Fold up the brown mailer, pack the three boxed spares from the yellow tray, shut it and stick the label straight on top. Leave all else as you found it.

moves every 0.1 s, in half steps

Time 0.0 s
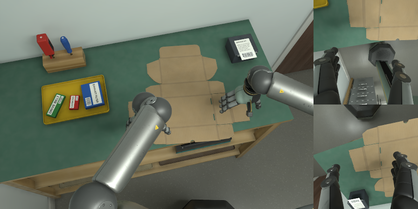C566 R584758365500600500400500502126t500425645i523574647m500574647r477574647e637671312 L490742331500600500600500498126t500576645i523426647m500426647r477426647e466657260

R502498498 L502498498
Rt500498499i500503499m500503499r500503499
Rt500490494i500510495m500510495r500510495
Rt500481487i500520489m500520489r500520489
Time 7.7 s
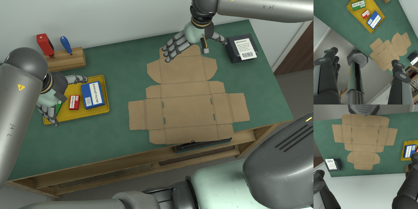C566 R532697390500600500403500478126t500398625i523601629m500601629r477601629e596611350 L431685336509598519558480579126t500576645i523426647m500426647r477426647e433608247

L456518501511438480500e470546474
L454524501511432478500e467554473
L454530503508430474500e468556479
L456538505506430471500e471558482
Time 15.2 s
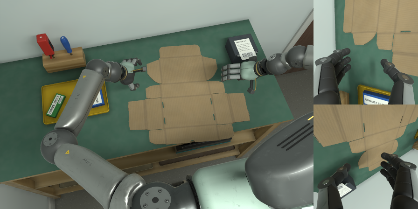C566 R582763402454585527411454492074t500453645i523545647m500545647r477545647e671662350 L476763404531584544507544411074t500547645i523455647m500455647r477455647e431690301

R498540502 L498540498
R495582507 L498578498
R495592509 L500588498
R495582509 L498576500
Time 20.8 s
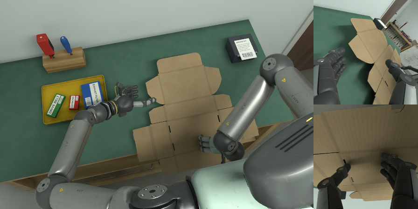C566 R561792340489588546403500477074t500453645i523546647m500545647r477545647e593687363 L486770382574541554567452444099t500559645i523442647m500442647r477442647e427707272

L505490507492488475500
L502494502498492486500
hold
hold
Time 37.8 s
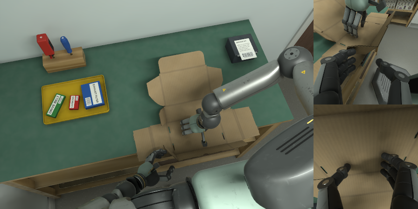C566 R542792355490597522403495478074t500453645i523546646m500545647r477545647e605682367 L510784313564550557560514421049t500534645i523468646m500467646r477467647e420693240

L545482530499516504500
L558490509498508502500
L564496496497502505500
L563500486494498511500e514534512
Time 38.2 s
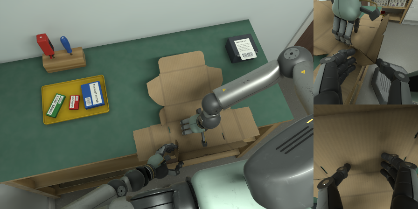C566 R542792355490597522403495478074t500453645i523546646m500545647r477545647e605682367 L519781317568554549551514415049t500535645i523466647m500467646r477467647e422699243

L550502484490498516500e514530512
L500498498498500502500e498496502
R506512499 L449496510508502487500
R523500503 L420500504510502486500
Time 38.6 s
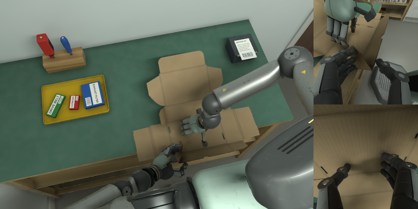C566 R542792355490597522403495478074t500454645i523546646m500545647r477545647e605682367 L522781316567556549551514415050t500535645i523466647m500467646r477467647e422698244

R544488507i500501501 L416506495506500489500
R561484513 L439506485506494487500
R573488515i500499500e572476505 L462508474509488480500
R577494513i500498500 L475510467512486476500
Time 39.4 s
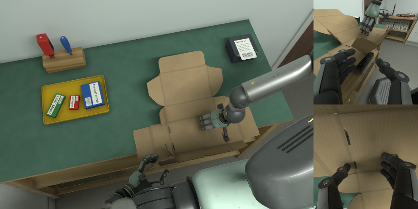C566 R563791360489597522403494478075t500453645i523546647m500545647r477545647e628677368 L502785308570525567568508427049t500535645i523467647m500467646r477467647e423697235

R500518498 L481512469514484474500
R502514498 L485520468512486476500
Rt500501500 L490532471509486480500
L496554474506490489500
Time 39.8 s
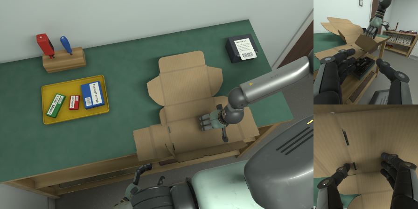C566 R563792360489597523403495478075t500452645i523545647m500545647r477545647e627678367 L499788302565507575575502434049t500535645i523467647m500467646r477467647e432709229

L503570477
Ri500500499 L504550485
Rt500501500 L503516495
Ri500499500
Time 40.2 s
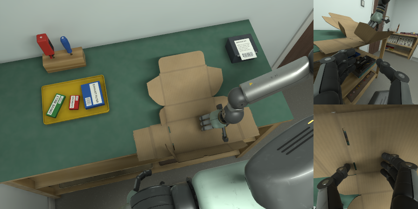C566 R563792360490597523403495478075t500452645i523546646m500545647r477545647e627678367 L498799298563503577577500437049t500535645i523467647m500467646r477467647e440718226

hold
L501502504500500500500
Rt500502501i500499501 L500524516
L496544529
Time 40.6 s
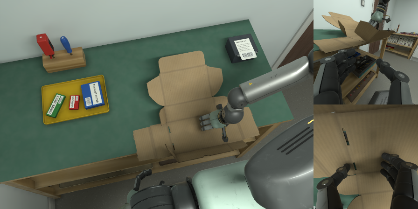C566 R563792360490597523403495478075t500452644i523546646m500545647r477545647e627678367 L498801300563503577577500437049t500535645i523467647m500467646r477467647e441720227

L494540541
L492528554
Rt500502501i500498501 L489514562e504518540
L489500558
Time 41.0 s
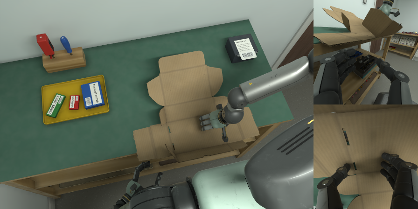C566 R563792360490597523403495478075t500452645i523546646m500545647r477545647e627678368 L497808309563503577577500437049t500535645i523467647m500467646r477467647e446726233

L494466539
Ri500498501 L502436514500502502500
L505432503505506509500
Rt500503501 L505444503513510518500
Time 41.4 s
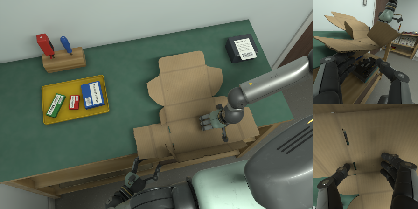C566 R563792360490597522403495478075t500452645i523546646m500545647r477545647e627678368 L495799316564504577577502436049t500535645i523467647m500467646r477467647e437719235

L503458506518514524500
L503468508518516528500
L502478510518516528500
L500484510520516527500
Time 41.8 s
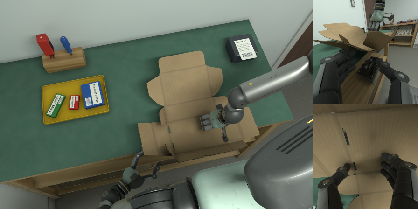C566 R563792360490597522403495478075t500452645i523546647m500545647r477545647e627678367 L496791317571508569566526429049t500535645i523467646m500467646r477467647e429710240

Rt500503500 L500486510520518527500
L500486510518518528500
L500486512518516528500
L500486512518516526500
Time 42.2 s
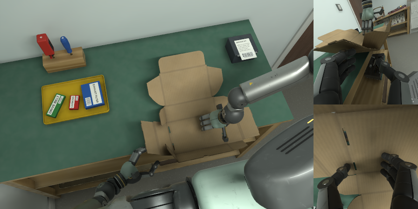C566 R563792360490597522403495478075t500453645i523546647m500545647r477545647e627678367 L495788320578513562549549428049t500535645i523468646m500467646r477467647e425704244

L500486512518516526500
Ri500497501 L502484514518516528500
L502482514518516528500i500499501
L502482516518516528500
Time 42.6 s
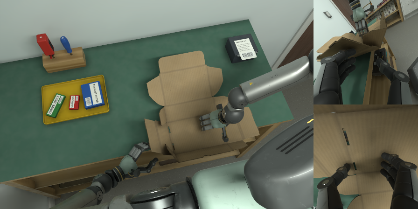C566 R563792360490597522403495478075t500452645i523546647m500545647r477545647e628678367 L495786322581520555531565431049t500535645i523468646m500467646r477467647e421698248

L504482516518516528500i500498501
L505482517518516528500t500498499i500501500m500501500r500502500
Rt500504501 L505484517518516528500t500494499i500505500m500505500r500505500
L507484519518518526500i500505500
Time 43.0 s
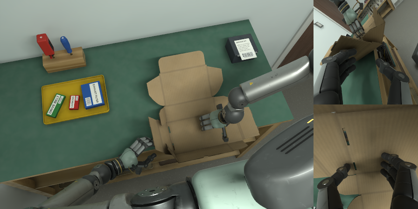C566 R563792360489597522403494478075t500452645i523546647m500545647r477545647e628678367 L495782325582530549508579439048t500534645i523470647m500468646r477468647e419693250

L509484519518518526500t500495500i500505500m500505500r500505500
Ri500497500 L509486521518518526500t500496500i500504500m500505500r500505500
Rt500504500 L512488523518518526500t500496500m500505500r500505500
L514488522518518526500t500498500m500501500r500501500
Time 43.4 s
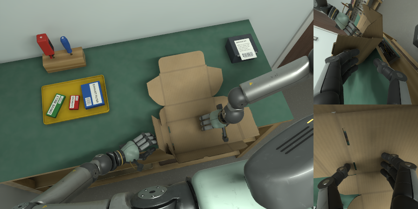C566 R563792360490597522403495478075t500453645i523546647m500545647r477545647e627678367 L497779330581540542482587454035t500528645i523477646m500475646r477475647e417689253

L514488522518520526500t500489497i500505499m500505499r500505499
L514488522518520526500t500481494i500509498m500509498r500509498e495488523
L514488522518518526500t500481493i500509497m500510497r500510497
L513490520518518526500t500505502i500495501m500498501r500498501
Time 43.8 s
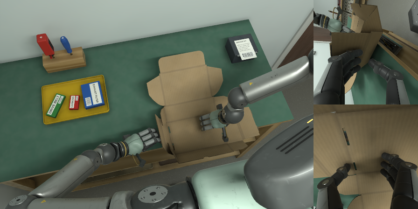C566 R563792360490597522403495478074t500453645i523546646m500545647r477545647e627678367 L499777334579550537459586471012t500513640i523486644m500483645r477483645e417687257

Ri500496501 L517492520518518526500i500490503
L519494519514516528500i500488503
L531508518507510531500i500491502
L543520516499504533500t500503501
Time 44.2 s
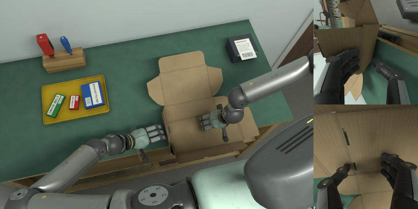C566 R563792360490597522403495478075t500453645i523546647m500545647r477545647e628678367 L503777338571562534439578485027t500523644i523477646m500478646r477478647e417688262

Rt500504501 L549522513493502533500i500495501
Ri500495500 L544518507491500534500
L529510504495500521500i500498501
L512504500497500509500
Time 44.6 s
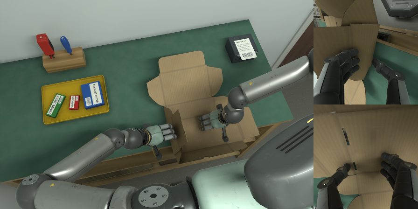C566 R563792360490597522403495478075t500453645i523546647m500545647r477545647e627678367 L510781340557577530424563484028t500524645i523474647m500477646r477477647e420693271

L504502499498498502500i500499501
hold
Li500500501
L506500501498500502500
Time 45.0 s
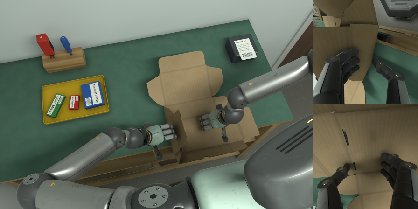C566 R563792360490597523403495478075t500452645i523546646m500545647r477545647e627678368 L510781340556577530423562483029t500524645i523475647m500477646r477477647e420693271

L521504503496500515500
L535506507492500529500i500499500
R504512497t500505501 L544508507491500536500
Rt500506500 L544510507492498538500
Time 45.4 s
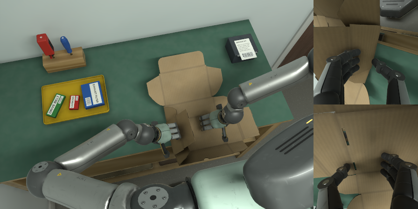C566 R563792360490597523403495478075t500452645i523546646m500545647r477545647e627678368 L515782341542587526414547481029t500524645i523479646m500477646r477477647e425697283

L541514506492498538500e564522612
Ri500495501 L533516503491500534500i500493503
L510512498497500509500i500488505m500496502
L489510492503498481500i500484506m500493503
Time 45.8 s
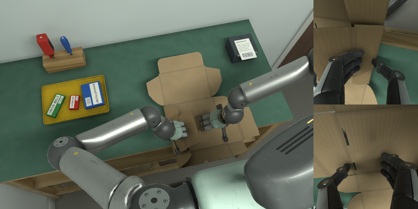C566 R563792360490597523403495478075t500452645i523545646m500545647r477545647e627678368 L519782343524594523406529480022t500524645i523488642m500484644r477480646e432698297

L470504488508498471500i500482506m500491503
L462496488511500466500i500484505
L456494491511500466500i500488503m500499500
L448496490511500464500m500502499
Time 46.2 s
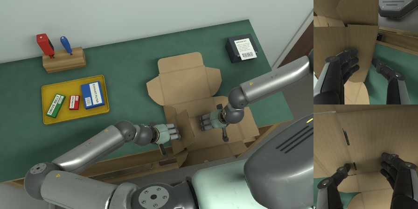C566 R563792360489597522403495478074t500453645i523546647m500545647r477545647e628678367 L511782340548583527418553482031t500524645i523471649m500475647r477477647e422694276

L444502490511500464500i500496500
L443508486509498466500t500502500m500500499r500498500
L446508478502494471500t500506500i500497499m500496500r500495500
L456506466492490477500i500502498r500495500
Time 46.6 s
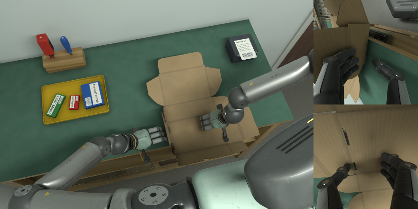C566 R563792360489597522403495478074t500453645i523546647m500545647r477545647e628678367 L500783337567567532434573483032t500526645i523468649m500475646r477476647e418689262

Ri500494500 L478500459483484482500t500504500i500504498
L495496454476480488500m500498500
L502492449472480490500
L502490449470480490500
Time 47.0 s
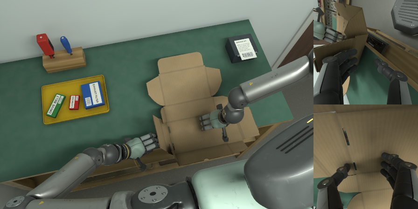C566 R563792360490597522403495478074t500453645i523546647m500545647r477545647e627678367 L496782327570565531446575462039t500530645i523471647m500472647r477472647e416685255

L503490451472480490500
L505490455472480490500
L511488456470478490500
Rt500506501 L514486461470478490500
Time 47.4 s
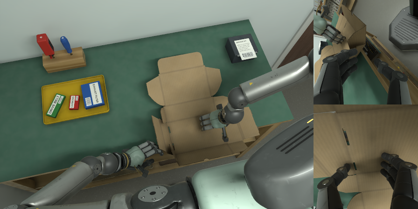C566 R563792360490597522403495478075t500453645i523546646m500545647r477545647e627678367 L497780317570566528460568438040t500530645i523471647m500472647r477472647e415680250

L519484467472480492500
L523482468472480490500
L526482472472480490500
Ri500494501 L526482474472480490500
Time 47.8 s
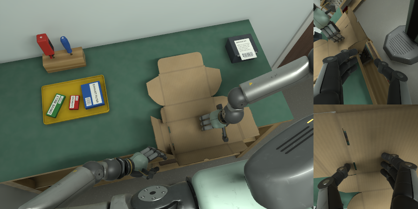C566 R563792360490597523403495478074t500453645i523546646m500545647r477545647e627678367 L502777310570567524476555420040t500530645i523471647m500472647r477472647e415678247

L528482473472480490500
L529482475472480490500
L533482479471480492500
Ri500493500 L538484486471478492500
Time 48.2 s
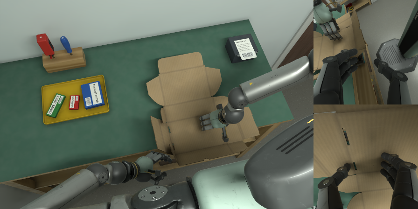C566 R563792360490597522403495478074t500453645i523546647m500545647r477545647e627678367 L508773304571567521493537407040t500530645i523471647m500472647r477472647e415677246

L546486495473478494500
L553486502471478496500
L558488511471478496500e504534540
Rt500506500 L564490519471478498500
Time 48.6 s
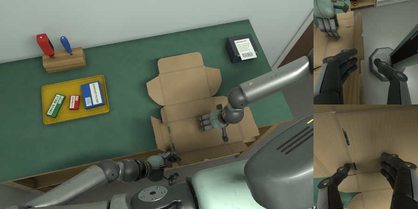C566 R563792360490597523403495478075t500453645i523546647m500545647r477545647e627678368 L518770305570569518510516402040t500530645i523471647m500472647r477472647e415682251

L567492526476480502500
L568494534481484509500
L572500546491490520500
L569502556500494526500
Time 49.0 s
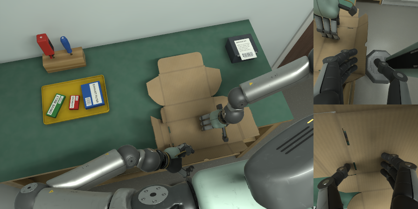C566 R563792360490597522403495478075t500453645i523546647m500545647r477545647e627678367 L533769312563576516521504402040t500530645i523471647m500472647r477472647e421696269

L545502540503498518500
L516500514501500508500
hold
hold
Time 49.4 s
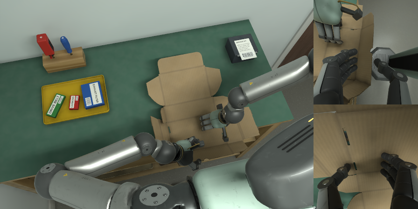C566 R563792360490597522403495478074t500453645i523545647m500545647r477545647e627678368 L538770317556581518521507403040t500530645i523471647m500472647r477472647e426702280

hold
hold
Ri500494500 L514528488499498504500
L527556476498498510500
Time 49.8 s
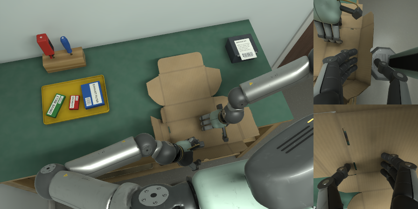C566 R563792360490597522403495478074t500453645i523545646m500545647r477545647e627678367 L539772316555582518522507403040t500530645i523471647m500472647r477472647e427704280

L526560486e528540514
L519552503t500498500i500502500m500502500r500502500e522526511
L507534517t500495500i500505500m500505500r500505500e515514508
L500516526t500495500i500508500r500505500
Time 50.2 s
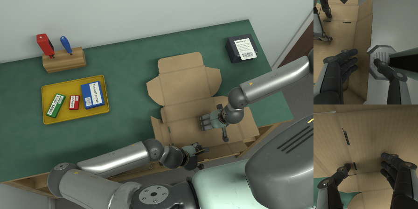C566 R563792360490597523403495478074t500453645i523545646m500545647r477545647e627678368 L543783316552584517522507403036t500528645i523473647m500474647r477474647e432710282

L497500533t500495500i500505500m500505500r500505500
L495494535t500501500i500505500m500505500r500505500
Ri500495501 L494492537t500501500i500504500m500505500r500505500
Rt500505501 L493492535t500497500i500501500m500501500r500501500
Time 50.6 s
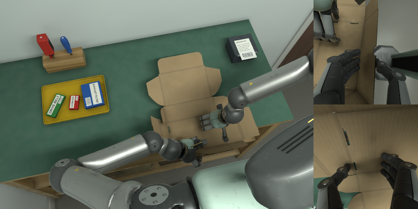C566 R563792360490597523403495478074t500453645i523545646m500545647r477545647e627678367 L541783324552583517522507403029t500527645i523480647m500480647r477480647e433709285

L495494521t500488497i500504499m500503499r500503499
L499498506t500479493i500508497m500507497r500507497
Lt500475489i500511496m500510496r500511496
Rt500504500 Lt500483492i500507497m500507497r500507497
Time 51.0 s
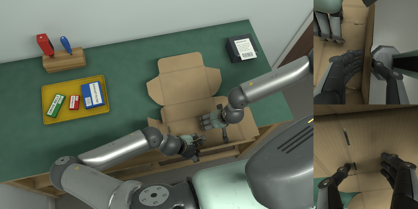C566 R563792360490597523403495478074t500453645i523545647m500545647r477545647e627678367 L541782326552584517522507403009t500513641i523487644m500486644r477487644e433709287

Lt500487495i500506499m500506499r500506499
Ri500495500 Lt500490496i500505499m500505499r500505499
Lt500489496i500506499m500506499r500507498
Lt500489496i500507499m500506499r500508498
Lt500488495i500507498m500506499r500508498
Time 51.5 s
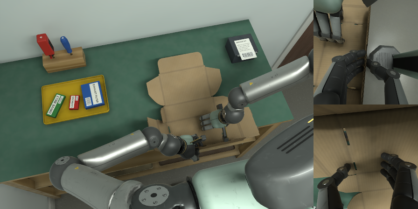C566 R563792360490597523403495478074t500453645i523545647m500545647r477545647e627678367 L541782326552583518522507403000t500507640i523492644m500491644r477490644e433709287

Ri500496500 Lt500487494i500507497m500507498r500509497
Lt500486493i500508497m500508497r500509497
hold
R501504496 L502502502498502500500r500509497
R504468497e507474503 L502502502492506499500t500485493i500508497
R506426497e515446506 L503500504483510496500
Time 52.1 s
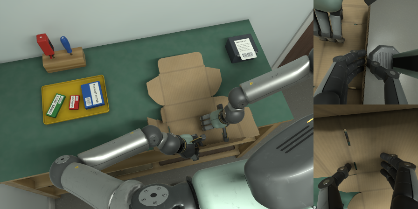C566 R563790360489597522403494478072t500455645i523542647m500545647r477545647e628676368 L541782327553584515520505402000t500507641i523492644m500491644r477491645e433708288

R508408499500504502500t500499500i500502500e521438505 L503502504479514497500
R509418495498508500500t500501500i500498500m500499500r500499500e517448504 L501502504479516497500
R509438491496514503500t500505500i500495500m500495500r500495500e514460502 L492502513486516498500
R508460489492522503500t500505500i500495500m500492500r500492500 L482502529494518499500t500484491i500510496m500508497r500510496
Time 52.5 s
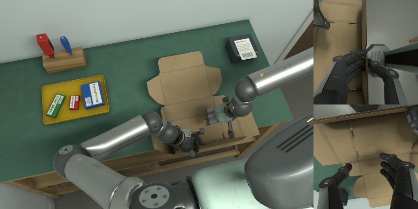C566 R565772359489597522402492484069t500457645i523540647m500544647r477544647e632665368 L540782328555583498509492401000t500508642i523492645m500491644r477491645e436706295

R508480487490528503500t500505500i500495500m500489500r500489500 L474502544498522500500
R507494483491532505500t500505500i500495500m500495500r500495500 L470500553500526500500
R509498482489534506500t500505500m500495500r500495500 L468500555500530500500
R511498482489534506500i500498500m500498500r500498500 L468500557500530500500e527472555
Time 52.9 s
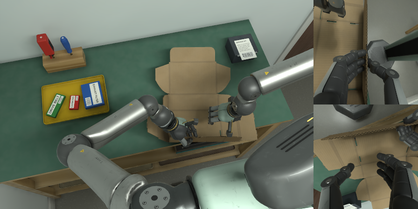C566 R567770356489598517401488508055t500463645i523535647m500535647r477535647e635664368 L533782339554583487491491401000t500508642i523492645m500492644r477492645e439702303

R509498480491534505500t500511498i500494499m500493499r500493499 L475500548500524500500
R509498480491534505500t500502500i500499500m500499500r500499500 L480500540500518500500
R509498480489534506500t500499500 L489500520500510500500t500483490
R509498480489532506500
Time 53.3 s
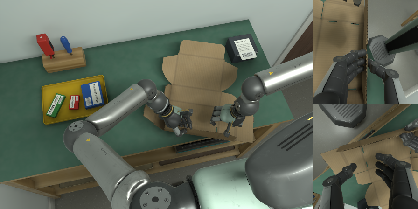C566 R569770352489599512407485534047t500467645i523532646m500532647r477532647e638666367 L529782348552583480477491403000t500508642i523492645m500492644r477492645e443698311

R509498480491534505500t500498500m500501500r500501500e517504495
R509496480491534505500e517500495
R509496482489534506500e519502491
R509498482489534506500
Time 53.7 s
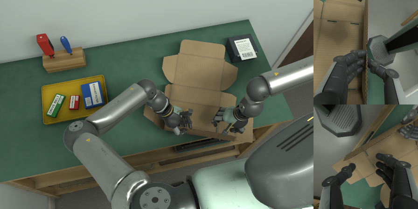C566 R571769348487599507420485558050t500466645i523533647m500533647r477533647e642666365 L529782348552583480477491403000t500508641i523492645m500492644r477491645e443698311

R509498482491532505500
R509498482491532505500
R509498480489534506500
R509498480491532505500
